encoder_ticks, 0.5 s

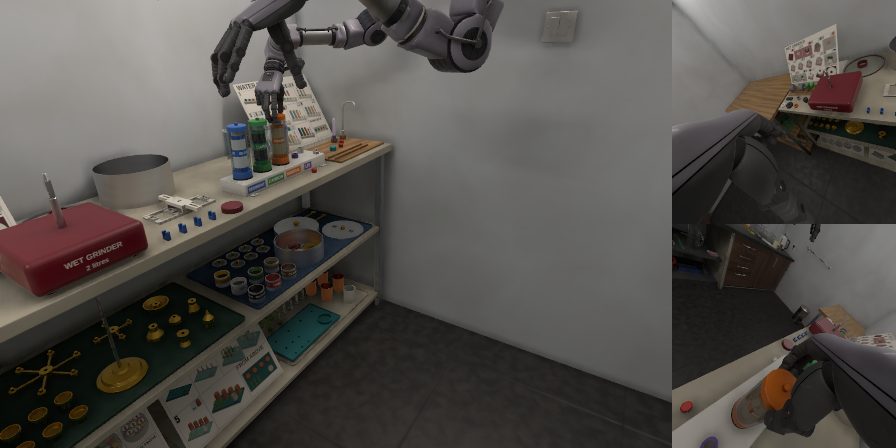R joints -6 37 98 67 -70 -58, 398 -380 1013, -1 0 -100, 54 84 -1, 52, tips 15 13 124, 23 80 125, 5 80 125, -11 40 61, -27 38 56. L joints 19 3 107 3 -89 1, 553 286 1184, 0 0 -100, -100 0 0, 96, tips 15 12 123, 26 -105 124, 5 -106 125, -16 -106 122, -40 -102 103. Torso joints 716. Base. Camera 672 936 1252, -30 -85 -42, -94 35 -3
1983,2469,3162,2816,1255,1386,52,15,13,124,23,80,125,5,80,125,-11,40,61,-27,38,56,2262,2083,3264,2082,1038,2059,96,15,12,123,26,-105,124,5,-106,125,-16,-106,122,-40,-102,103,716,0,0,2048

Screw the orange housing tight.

1858,2309,3284,2215,1427,2186,37,16,27,122,23,71,124,5,71,123,-11,41,57,-27,39,53,2262,2081,3265,2080,1039,2059,96,15,12,123,26,-105,124,5,-106,125,-16,-106,122,-40,-102,103,716,0,0,2048
